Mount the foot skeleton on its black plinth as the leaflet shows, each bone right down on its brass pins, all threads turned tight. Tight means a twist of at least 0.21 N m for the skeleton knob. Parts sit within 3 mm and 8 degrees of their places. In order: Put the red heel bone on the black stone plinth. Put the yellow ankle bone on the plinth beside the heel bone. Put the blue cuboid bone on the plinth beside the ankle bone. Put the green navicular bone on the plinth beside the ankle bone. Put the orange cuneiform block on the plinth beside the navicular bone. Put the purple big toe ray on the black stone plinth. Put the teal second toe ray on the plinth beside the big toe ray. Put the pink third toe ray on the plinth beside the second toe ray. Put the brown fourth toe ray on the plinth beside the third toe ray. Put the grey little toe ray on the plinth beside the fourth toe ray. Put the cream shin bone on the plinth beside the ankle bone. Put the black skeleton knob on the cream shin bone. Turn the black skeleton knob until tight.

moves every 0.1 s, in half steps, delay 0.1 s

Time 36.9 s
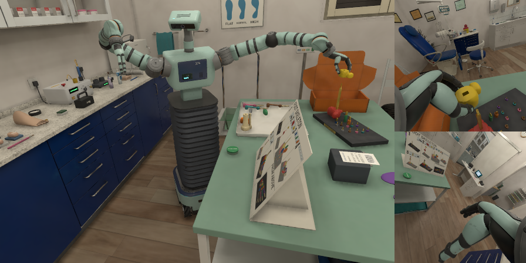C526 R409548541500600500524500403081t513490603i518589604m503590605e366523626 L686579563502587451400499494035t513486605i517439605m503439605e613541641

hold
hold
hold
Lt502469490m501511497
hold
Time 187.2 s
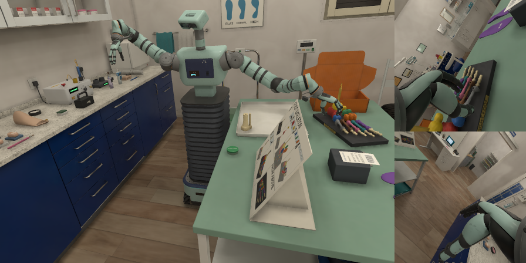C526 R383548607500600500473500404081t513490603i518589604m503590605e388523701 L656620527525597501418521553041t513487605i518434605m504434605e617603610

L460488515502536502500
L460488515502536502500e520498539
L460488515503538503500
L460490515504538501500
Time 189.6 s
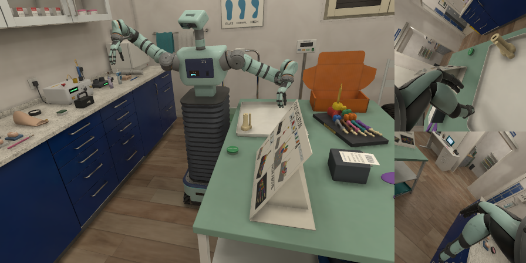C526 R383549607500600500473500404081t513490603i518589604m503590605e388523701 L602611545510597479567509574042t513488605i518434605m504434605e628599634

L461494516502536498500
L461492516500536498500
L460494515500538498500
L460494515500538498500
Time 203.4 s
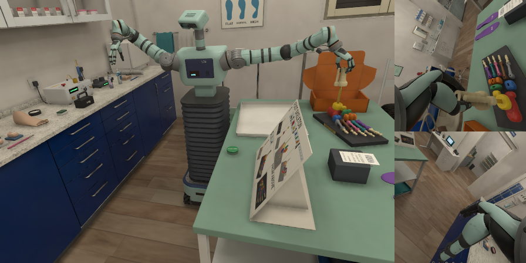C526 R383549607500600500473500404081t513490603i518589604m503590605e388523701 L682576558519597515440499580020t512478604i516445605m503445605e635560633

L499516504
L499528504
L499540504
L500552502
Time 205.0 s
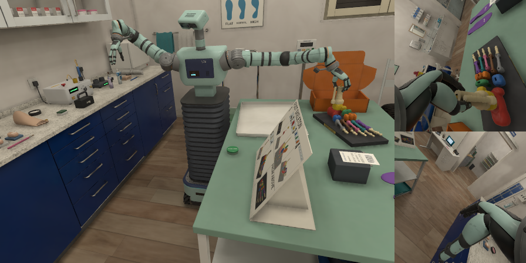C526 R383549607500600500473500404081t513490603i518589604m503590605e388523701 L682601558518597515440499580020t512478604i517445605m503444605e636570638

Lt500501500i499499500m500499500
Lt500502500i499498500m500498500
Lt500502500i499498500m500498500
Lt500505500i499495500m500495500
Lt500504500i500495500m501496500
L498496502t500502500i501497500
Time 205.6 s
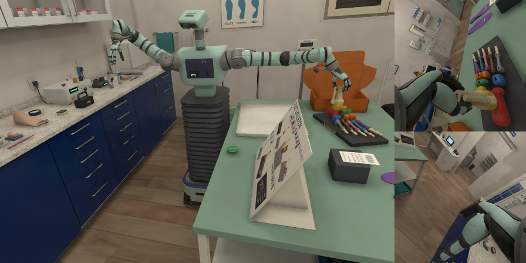C526 R383549607500600500473500404081t513490603i518589604m503590605e388523701 L682601558518597515440499580030t512482604i516440605m502439605e636570638

Li502500500
L500494502
L498486500
L494474499
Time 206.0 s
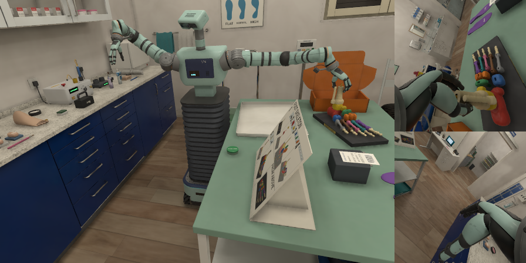C526 R383549607500600500473500404081t513490603i518589604m503590605e388523701 L682601558518597515440499580033t512484604i518438605m503438605e636570638

L492462498
L488452497
L474448506495504495500
L458452523491508488500t500503500i500497500m500497500
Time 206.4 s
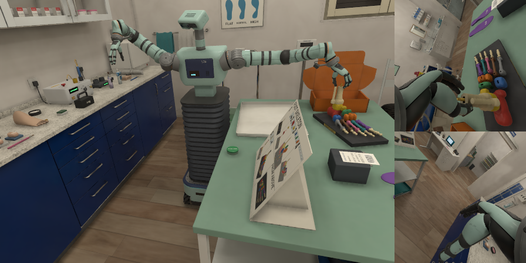C526 R383549607500600500473500404081t513490603i518589604m503590605e388523701 L680592557519597514440499580033t512484604i518438605m503438605e636567639

L441474542487510485500t500506500i500494500m500494500
L426502555487512485500i500494500
L419520557487512487500
L418532551488512489500
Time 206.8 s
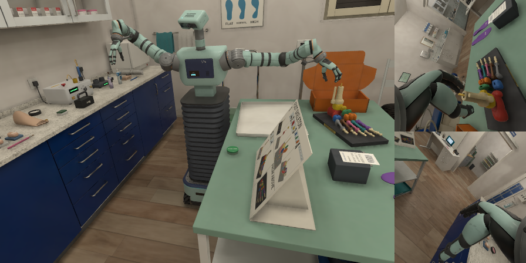C526 R383548607500600500473500404081t513490603i518589604m503590605e388523701 L669589564529595504447513584042t512488604i518433605m503433605e636575651

L419540541492512492500
L418546528495512497500
L419554514497512503500
L422556499500510508500
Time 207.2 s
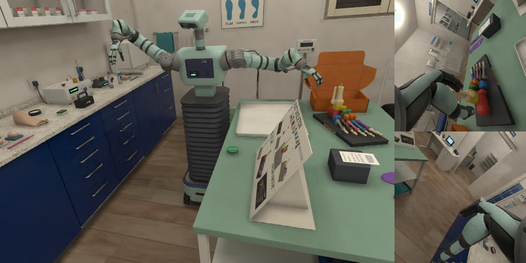C526 R383549607500600500473500404081t513490603i518589604m503590605e388523701 L649599573536593493457523587045t512489604i518432605m503432605e631587666

L428558481502510511500
L436558465505510515500
L444556450505510522500
L452550440507508524500
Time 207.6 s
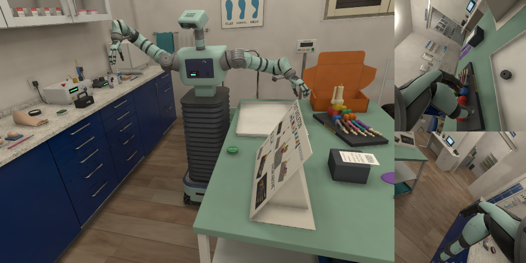C526 R383549607500600500473500404081t513490603i518589604m503590605e388523701 L635610569529595493461519590045t512489604i518432605m503432605e631590663

L463544436507508524500
L476538437507506524500
L483532447505504522500
L489524458504504519500
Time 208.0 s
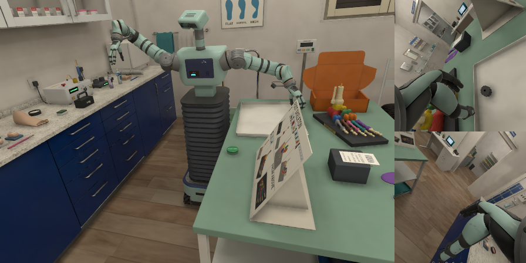C526 R383549607500600500473500404081t513490603i518589604m503590605e388523701 L625623554510600498463505593045t512489604i518432605m503432605e633591646

L494518472503504515500
L497514485502502509500
L499506496
hold
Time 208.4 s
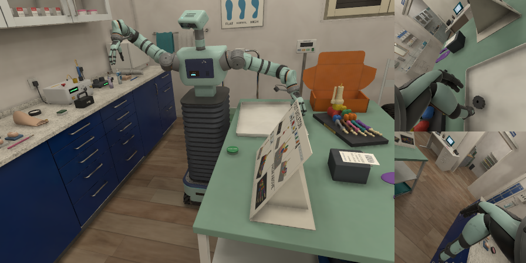C526 R383549607500600500473500404081t513490603i518589604m503590605e388523701 L624627548501600501465500594045t512489604i518432605m503432605e632592642

hold
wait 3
L502498500
hold
hold
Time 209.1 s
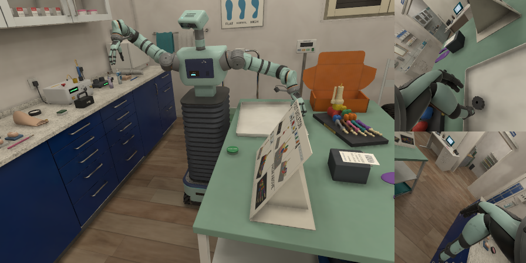C526 R383549607500600500473500404081t513490603i518589604m503590605e388523701 L624627548501600500465500594045t512489604i518432605m503432605e632592642

hold
L500510502
L498524502500500502500
L498534502
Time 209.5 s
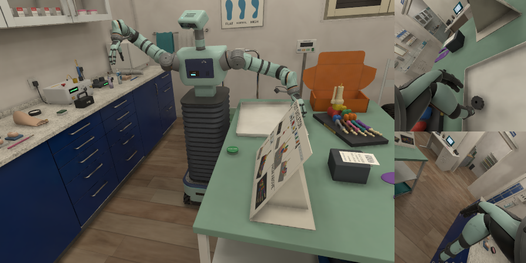C526 R383549607500600500473500404081t513490603i518589604m503590605e388523701 L624630548500600500465500594045t512489604i518432605m503432605e632593642

L500538502498502502500
L500536502
L500530502
L500524502
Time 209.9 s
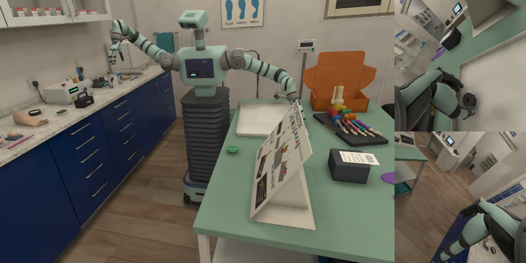C526 R383549607500600500473500404081t513490603i518589604m503590605e388523701 L624639547499600500466500594045t512489604i518432605m503432605e629598643

L500518502
L500510502
L502504502
hold
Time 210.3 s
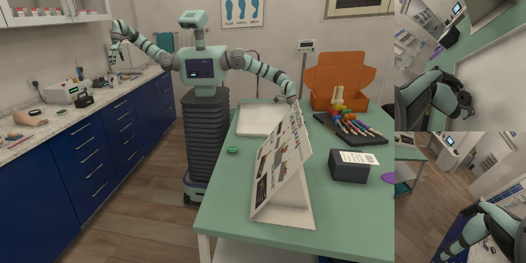C526 R383549607500600500473500404081t513490603i518589604m503590605e388523701 L624642547499600499466500594045t512489604i518432605m503432605e629600643

L500498502
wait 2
Lt500496500i500503500m500503500
Lt500494500i500505500m500505500
Lm500505500
Lt500495500i500505500m500505500
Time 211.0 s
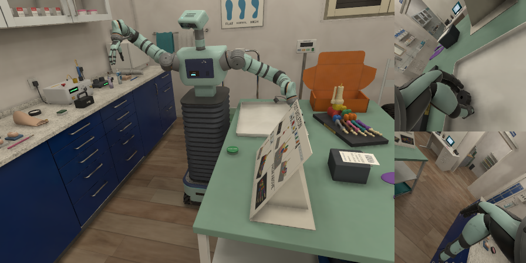C526 R383549607500600500473500404081t513490603i518589604m503590605e388523701 L624642547499600499466500594040t512487604i518434605m503434605e629600643

Lt500496500i500504500m500505500
Lt500496500i500504500m500505500
Lt500496500i500504500m500505500
Lt500496500i500504500m500505500
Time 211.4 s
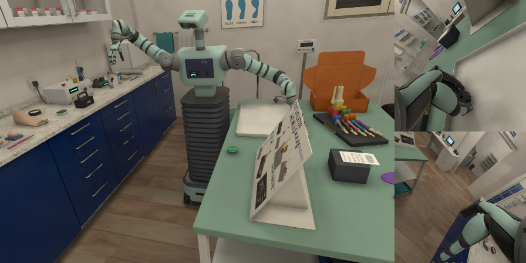C526 R383549607500600500473500404081t513490603i518589604m503590605e388523701 L624642547499600499466500594028t512481604i518440605m503441605e629600643

Lt500501500i500504500m501500500
Lt500498500i499500500m500501500
Lt501488497i500505498m500504498
Lt502478494i499511497m500508497
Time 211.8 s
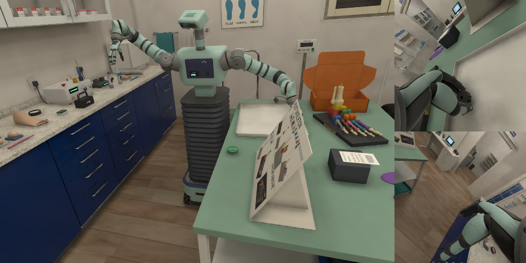C526 R383549607500600500473500404081t513490603i518589604m503590605e388523701 L624642547499600499466500594027t512482605i518443605m504442606e629600643

L500496502t502480494i500511497
L500486502
L500472502500498500500m501508497
L502460502498496498500t501482495
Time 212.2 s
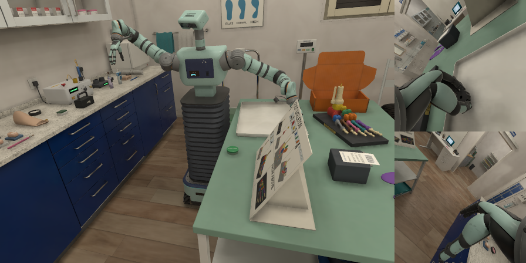C526 R383549607500600500473500404081t513490603i518589604m503590605e388523701 L624642547499600499466500594023t513479604i518444605m503442605e629600643

L502452500499492496500
L510448492495482493500
L520446484492474490500
L529448482491470488500
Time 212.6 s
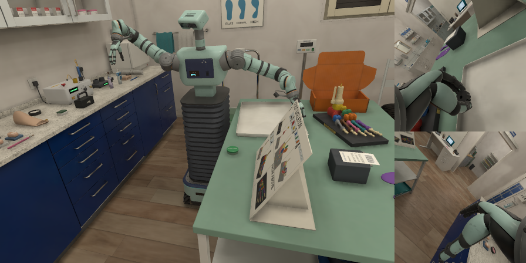C526 R383549607500600500473500404081t513490603i518589604m503590605e388523701 L625632547503600498458503591023t513479604i518444605m504442605e631596641

L534452479491468488500
L536452476491468488500t501479493i499512496m500509497
L540452476489470487500t501477492i499513496m500510497
L544452477488470489500t502474491i499515495m500511496
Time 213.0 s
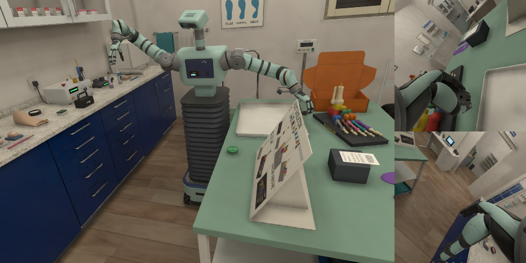C526 R383549607500600500473500404081t513490603i518589604m503590605e388523701 L632622541513599493439513578023t513479604i518444605m504442605e631592635

L547450476488468491500
L551448477487468493500
L556446478489468495500
L562444481488468497500
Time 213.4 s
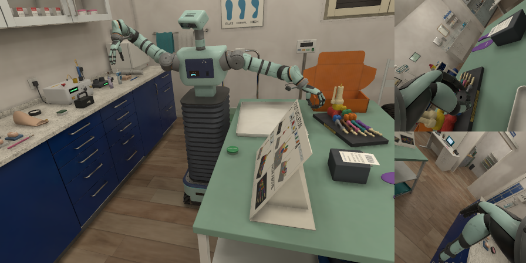C526 R383549607500600500473500404081t513490603i518589604m503590605e388523701 L643612535521597488423524560022t513478604i519445605m503442605e630589627

L565442486490468500500
L571438496491468502500
L574436507493468505500
L575436521496468509500
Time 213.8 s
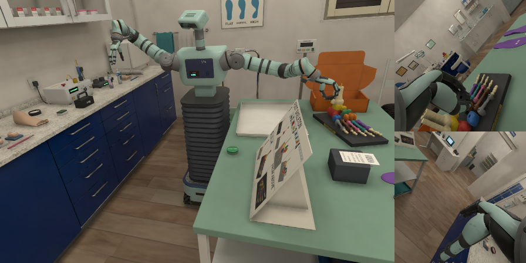C526 R383549607500600500473500404081t513490603i518589604m503590605e388523701 L658599532524596487411527537022t513478604i519445605m503442605e629584619

L572438535499470512500
L566444550503472515500
L559452563504474517500
L549462571506476518500
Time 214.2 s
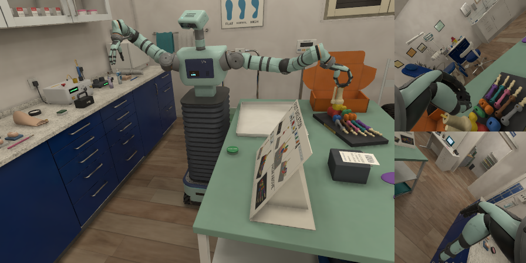C526 R383548607500600500473500404081t513490603i518589604m503590605e388523701 L676585540515599492402516512022t513478604i519445605m503442605e629574614

L539472571507480516500
L526482564507486514500
L517490553508488512500
L510500537506492508500e504496509
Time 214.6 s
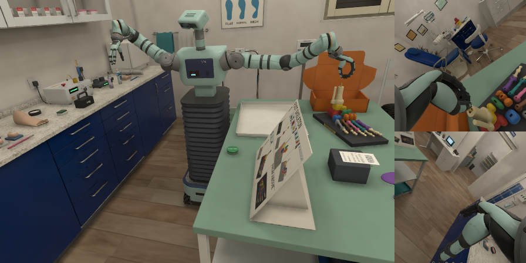C526 R383548607500600500473500404081t513490603i518589604m503590605e388523701 L683581555504600497400504499022t513478604i519445605m503442605e630571616

L505504524505496505500e504496509
L501502515t502478492i498512496
L499500506502498500500t501483495i499509498m501509497
hold
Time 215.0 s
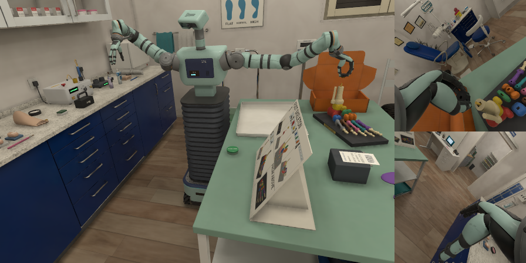C526 R383549607500600500473500404081t513490603i518589604m503590605e388523701 L684582559500600500400500496022t513478604i518445605m503442605e630571618

L500496502
hold
L498500502
L498506502
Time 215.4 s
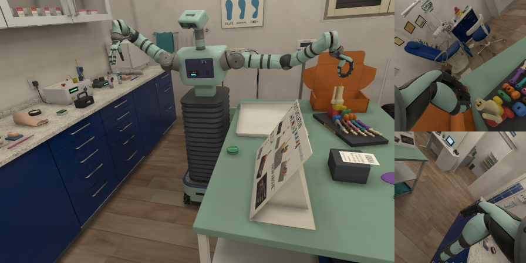C526 R383548607500600500473500404081t513490603i518589604m503590605e388523701 L684582559500600500400500496023t513479604i518444605m503442605e630571617

L498508502
L496506499498502500500
L496506499
L498508500
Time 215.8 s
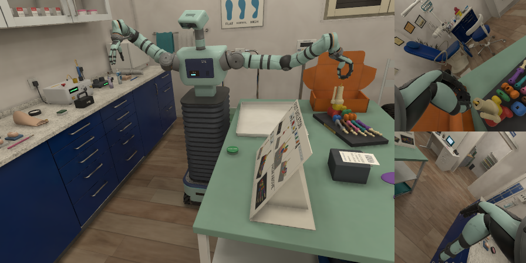C526 R383548607500600500473500404081t513490603i518589604m503590605e388523701 L684584558500600500400500496023t513479604i518444605m503442605e630573618

L498508500
L498506502
L498506502
L498508500
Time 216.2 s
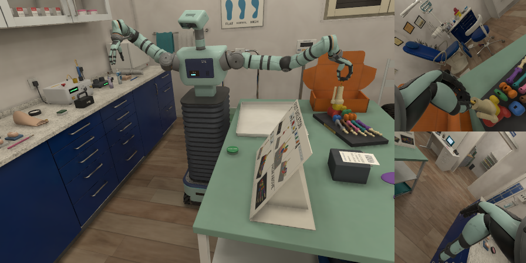C526 R383548607500600500473500404081t513490603i518589604m503590605e388523701 L683586558500600500400500496023t513479604i518444605m503442605e630574618

L498508502
L498506502
L498506502
L500508502
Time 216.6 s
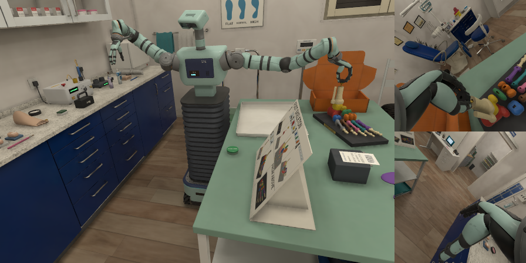C526 R383548607500600500473500404081t513490603i518589604m503590605e388523701 L683589557500600500400500496023t513479604i518444605m503442605e630576618

L499508504
L499508504
L500508502
L500508502
